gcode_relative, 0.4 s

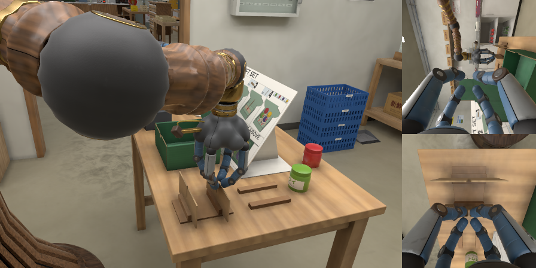R 595 -289 80, 0 0 -100, 71 70 0, 18, tips 0 -20 177, 17 0 177, 0 18 176, -17 0 177. L 549 158 278, 0 -100 0, -71 0 -71, 32, tips 0 26 179, 26 0 179, 0 -26 179, -25 0 179. Base. Camera 326 -882 505, 31 85 -42, 94 -33 4

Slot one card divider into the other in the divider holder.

T1 G91 G1 X-0.3 Y-0.1 Z-20.3 A0.0 B0.0 C0.0 S23.9
T1 M100 (thumb) 0.0 0.0 0.5
T1 M100 (index) 1.2 0.0 1.2
T1 M100 (middle) 0.0 1.2 1.2
T1 M100 (ring) -2.2 0.0 1.2
T2 G91 G1 X0.0 Y0.0 Z0.0 A0.0 B0.0 C0.0 S32.0
